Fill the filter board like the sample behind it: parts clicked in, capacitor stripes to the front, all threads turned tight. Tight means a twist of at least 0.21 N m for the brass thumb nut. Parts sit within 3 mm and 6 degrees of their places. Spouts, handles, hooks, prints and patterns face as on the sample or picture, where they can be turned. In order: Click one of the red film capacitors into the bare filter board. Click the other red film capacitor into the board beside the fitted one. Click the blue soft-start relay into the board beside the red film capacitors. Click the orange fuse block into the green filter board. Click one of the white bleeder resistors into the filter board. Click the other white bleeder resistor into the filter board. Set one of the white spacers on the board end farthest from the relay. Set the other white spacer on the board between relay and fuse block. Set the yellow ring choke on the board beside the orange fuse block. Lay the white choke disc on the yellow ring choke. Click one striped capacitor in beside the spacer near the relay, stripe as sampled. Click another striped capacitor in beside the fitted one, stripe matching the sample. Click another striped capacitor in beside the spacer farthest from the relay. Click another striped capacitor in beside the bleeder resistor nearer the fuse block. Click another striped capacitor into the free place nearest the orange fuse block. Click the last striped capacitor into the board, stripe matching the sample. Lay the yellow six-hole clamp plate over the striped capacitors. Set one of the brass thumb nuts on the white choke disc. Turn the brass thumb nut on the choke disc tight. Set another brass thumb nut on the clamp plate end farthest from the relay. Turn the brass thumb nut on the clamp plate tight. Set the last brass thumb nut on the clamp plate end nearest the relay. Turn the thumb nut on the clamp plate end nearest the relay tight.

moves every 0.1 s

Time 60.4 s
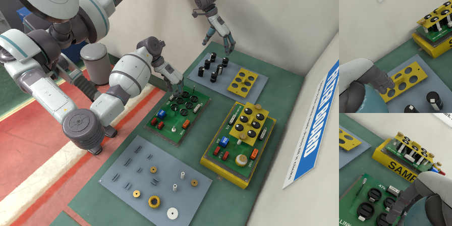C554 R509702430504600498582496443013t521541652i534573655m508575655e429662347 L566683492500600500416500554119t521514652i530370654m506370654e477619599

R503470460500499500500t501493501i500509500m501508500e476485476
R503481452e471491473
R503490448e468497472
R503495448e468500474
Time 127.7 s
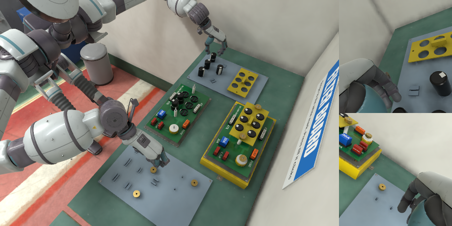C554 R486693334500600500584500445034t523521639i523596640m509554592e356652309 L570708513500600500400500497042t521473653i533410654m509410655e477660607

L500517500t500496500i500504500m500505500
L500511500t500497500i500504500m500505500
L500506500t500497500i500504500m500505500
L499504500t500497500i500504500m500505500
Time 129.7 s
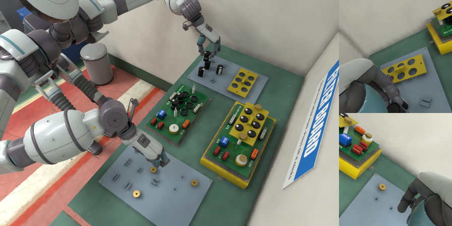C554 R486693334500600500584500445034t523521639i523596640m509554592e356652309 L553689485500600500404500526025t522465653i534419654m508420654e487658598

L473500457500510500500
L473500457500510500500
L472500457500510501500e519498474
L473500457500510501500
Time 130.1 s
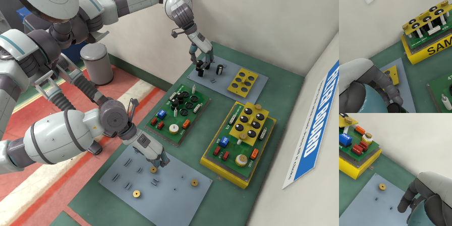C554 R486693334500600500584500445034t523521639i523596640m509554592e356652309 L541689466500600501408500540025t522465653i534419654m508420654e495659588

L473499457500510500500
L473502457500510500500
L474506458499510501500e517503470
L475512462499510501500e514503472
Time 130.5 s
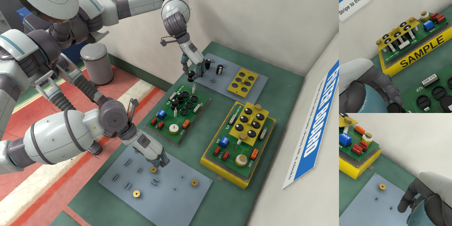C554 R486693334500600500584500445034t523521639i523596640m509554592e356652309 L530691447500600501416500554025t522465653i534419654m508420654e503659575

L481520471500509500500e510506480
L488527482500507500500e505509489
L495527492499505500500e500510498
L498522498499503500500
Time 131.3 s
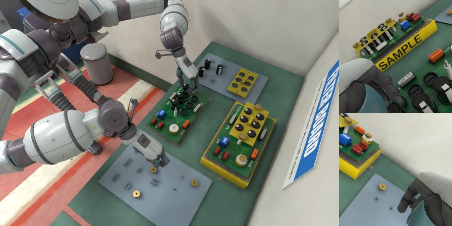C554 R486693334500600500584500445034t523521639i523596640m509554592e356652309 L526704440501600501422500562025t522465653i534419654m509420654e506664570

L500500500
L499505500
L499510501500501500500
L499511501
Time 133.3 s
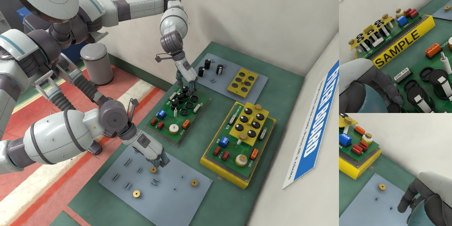C554 R486693334500600500584500445034t523521639i523596640m509554592e356652309 L526709440501600501422500563029t521467653i534418654m509418654e505666571

L500486500500502500500t500500499i500499500m500499500
L502472502500506500500
L508466513500516500500t500504500i500496500m500496500
L516469526500525501500t500508501i500491500m500492500
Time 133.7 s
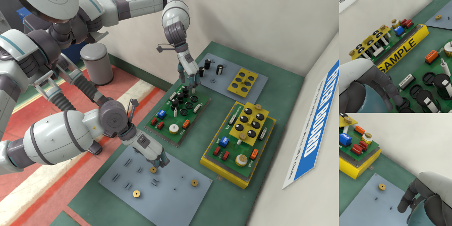C554 R486693334500600500584500445034t523521639i523596640m509554592e356652309 L528698443501600501434500575034t521469652i534415654m509415654e504663574

L522478536499529501500t500510501i500490500m500490500
L525488540499530501500
L527495541500530501500e482497527
L527499541500529501500e486497520
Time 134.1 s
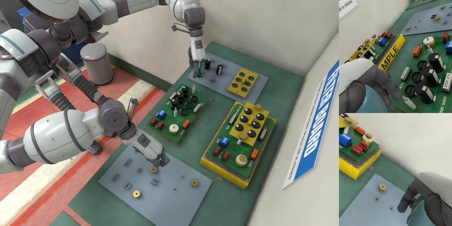C554 R486693335500600500584499445034t523521639i523596640m509554592e356652309 L538693461500600501473500596051t521478653i534407654m509407654e495661588

L527502542500529500500
L526506542500530500500
L524511538500528501500
L520516531501524501500
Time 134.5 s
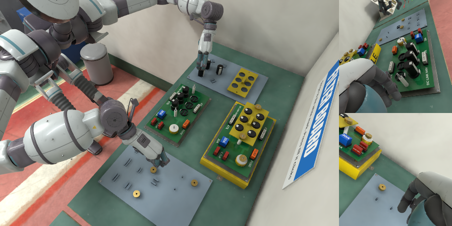C554 R486693335500600500584499446034t523521639i523596640m509554592e356652309 L547696478501600499515501599051t521478653i534407654m509407654e492662592

L513520519501518501500
L506521509501512501500
L501515504
L500506501501502500500
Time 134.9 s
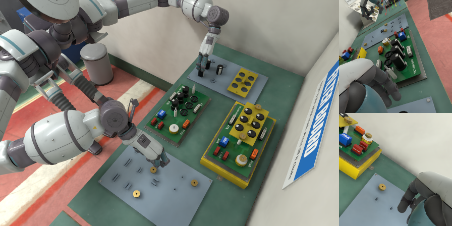C554 R486693334500600500584500445034t523521639i523596640m509554592e356652309 L550703481500600499529501596051t521478653i534407654m509407654e493665591

hold
hold
L500510500t500498500m500501500e499499501
L500519500t500495500i499504500m500504500e499500501
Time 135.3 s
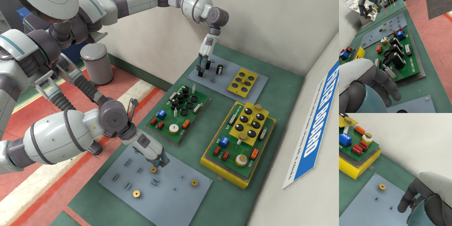C554 R486693334500600500584500445034t523521639i523596640m509554592e356652309 L550706481500600500530500595050t521477653i534407654m509407654e493665590

L500520501t500495500m500505500
L500517501t500496500i500504500m500505500
L500512500t500496500i500504500m500505500
L500508500i500504500m500505500
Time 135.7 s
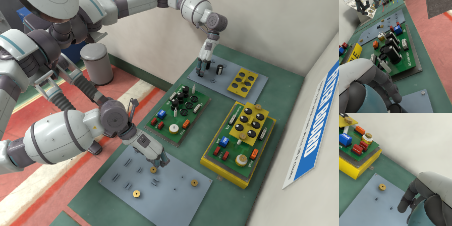C554 R486693334500600500584500445034t523521639i523596640m509554592e356652309 L550712482500600500530500595038t521471653i534412654m509414654e493666591

Lt500497500i500504500m500505500
Lt500497500i500504500m500505500
Lt500496500i500504500m500505500
Lt500496500i500504500m500505500
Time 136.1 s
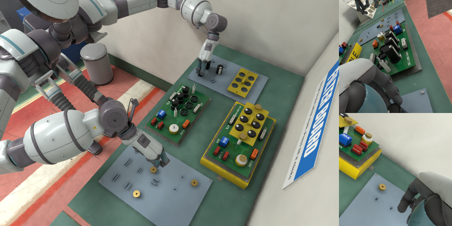C554 R486693334500600500584500445034t523521639i523596640m509554592e356652309 L550713482500600500530500595031t522469653i533417654m509419655e492666591

Lt500501500i500504500m500499500
Li500504500
L500498500501499500500t500492498i500502499m500505498
L500488499500493500500t502477494i499507497m500511496
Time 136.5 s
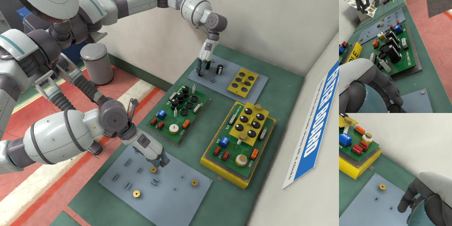C554 R486693334500600500584500445034t523521639i523596640m509554592e356652309 L550712482500600501528499596028t521468653i534420654m509420654e493666591

L499477498499486500500t502475493i499508497m499512496
L498472497500478500500t502476493i498510497m499512496
L497472493500472500500t502473492i498512497m499514495
L496474488499469499500t503470490i498514496m499515494
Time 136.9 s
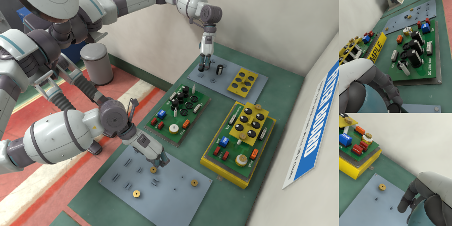C554 R486693334500600500584500445034t523521639i523596640m509554592e356652309 L549701479499600500493499600025t522466653i533420654m509420654e489663595

L495477485499469499500t503467488i498516495m499517493
L493481481499469500500t503465487m499518492
L492484478500468500500i498517495e504493496
L491487476500468499500e509492489
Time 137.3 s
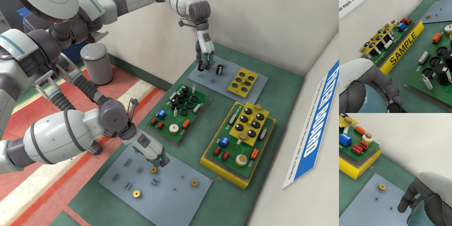C554 R486693334500600500584500445034t523521639i523596640m509554592e356652309 L546693471499600500448500585025t522465653i534420654m508420654e489661596

L490489474500469499500
L490493473500469499500
L491495473500468499500
L491497473500468499500
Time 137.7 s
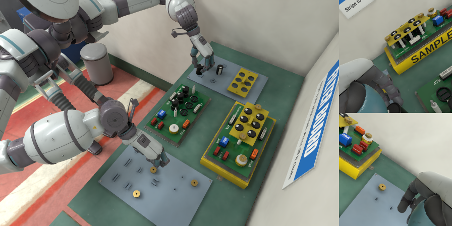C554 R486693334500600500584500445034t523521639i523596640m509554592e356652309 L543690460500600499415501552024t522465653i534420654m508420654e496659586

L490498473500469500500
L490499473501469500500e527496451
L490500472501468499500e527495444
L490501472501468499500e525496439
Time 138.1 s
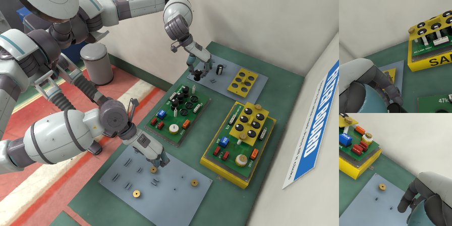C554 R486693334500600500584500445034t523521639i523596640m509554592e356652309 L539689449501600499401501513024t522465653i534420654m508420654e508659566

L490502472502469500500e522490439
L490503473502469500500e517476440
L490504473502468500500e512465441
L490504473502468500500e507456442
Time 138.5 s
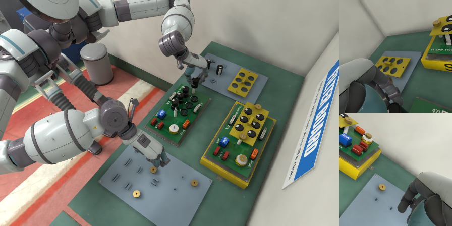C554 R486693334500600500584500445034t523521639i523596640m509554592e356652309 L535690436501600500408501461024t522465653i534420654m508420654e515650542

Re500501500 L490507473502468500500e501449442
L492509475501468500500e496451442
L493509476501468500500e493459444
L492515480501469500500e491467448
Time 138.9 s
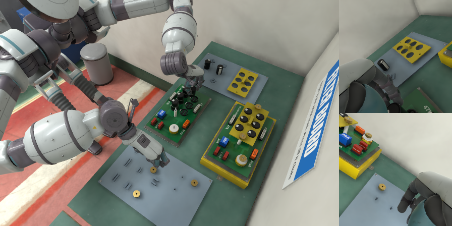C554 R486693334500600500584500445034t523521639i523596640m509554592e356652309 L531695425501600501436502423024t522465653i534420654m508420654e515631518

L494519483501470500500e490474454
L497521490500475500500e491481466
L499520495500482500500e494490478
L500512499500491500500t502467488i497517494m500518492e497496489
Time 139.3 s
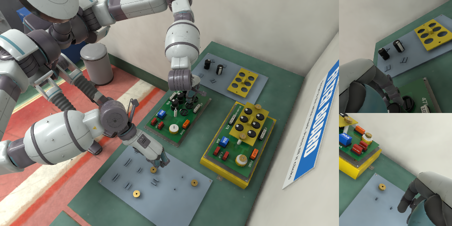C554 R486693334500600500584500445034t523521639i523596640m509554592e356652309 L530703421501600502465502406024t522465653i534420654m508420654e511622502

hold
L500500501500500500500t502469490i497516495m500517493
L499499500t501476492i498512496m500514494
Lt501477493m500513495
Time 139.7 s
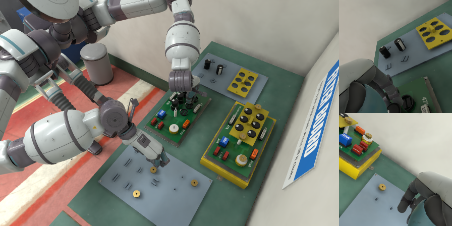C554 R486693334500600500584500445034t523521639i523596640m509554592e356652309 L530704421501600502466502406025t522465653i534420654m508420654e511622501

hold
hold
L500505499e499498498
L500510498500501501500e498496495
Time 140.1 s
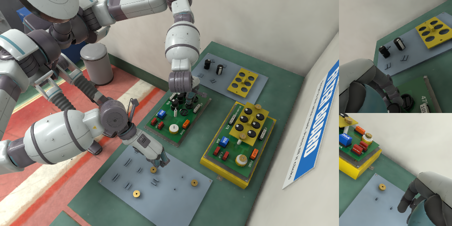C554 R486693334500600500584500445034t523521639i523596640m509554592e356652309 L530705421501600502466502406025t522466653i534420654m508420654e511622501

L500511498e498496495
L501510499t501472491i498513496m500514494e498496496
L500510500t501473492e499499497
L500513500t501474492i498512496
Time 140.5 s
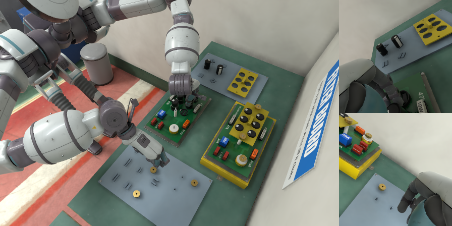C554 R486693334500600500584499445034t523521639i523596640m509554592e356652309 L530708421500600502465502406025t521466653i534420654m509421654e510620499

L500516500t502471491i497514496m500515494
L501517500t502467489i497515495m499517493
L500516500t504465487
L500515500i498516495
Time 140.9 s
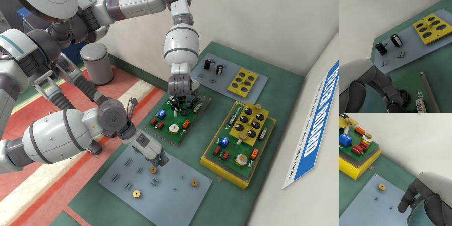C554 R486693335501600500584499445034t523521639i523596640m509554592e356652309 L530709421501600502465502406025t521465652i533420654m508420654e511621499

L500509500
L500503500
L500502500
hold
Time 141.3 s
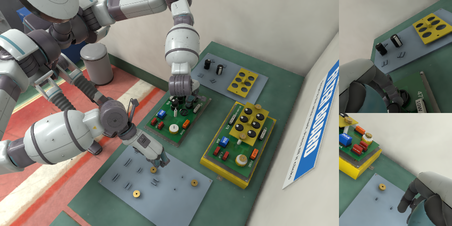C554 R486693334500600500584500445034t523521639i523596640m509554592e356652309 L530709420500600502465502406025t521465652i534420654m508420654e511621499

hold
L500502501t502482495i499508498m500509497
L500501501t499500500i500501500m500501500
Lt500501500i500499500m500499500
L500499500
L501487500t500500499i500499500m500499500
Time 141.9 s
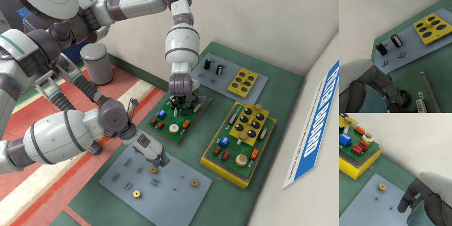C554 R486693334500600500584500445034t523521639i523596640m509554592e356652309 L530709421500600502465502406029t522468653i534418654m508419654e511621499

L503475502500501500500i500499500m500499500e496486506
L510470514499503500500t500504500i500495500m500495500e496481519
L518474527499505500500t500508501i500491500m500491500
L526482535500506500500t500509501i499489500m501489500
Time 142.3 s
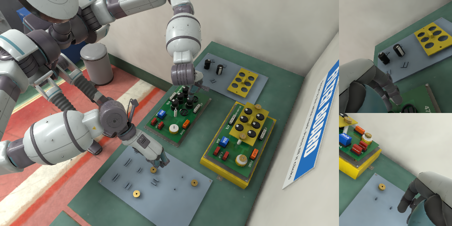C554 R486693334500600500584500445034t523521639i523596640m509554592e356652309 L534698426500600501461501408038t521471653i534413654m508413654e509615507

L529490538500506500500i499493500m501493500
L529496539500506500500e500498542
L529498539500507500500
L529498539500506500500t500501500
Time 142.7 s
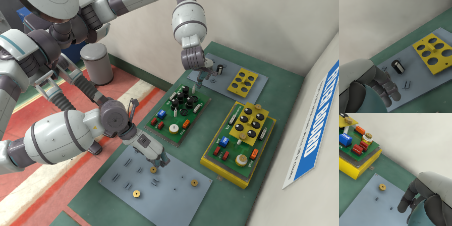C554 R486693334500600500584500446034t523521639i523596640m509554592e356652309 L546695443500600501452501412050t521477653i533406654m509407654e509614525

L529499539499506499500e497503540
L529500539499506499500e497507540
L528501539500506500500e499518542
L529501539500506500500e498520541
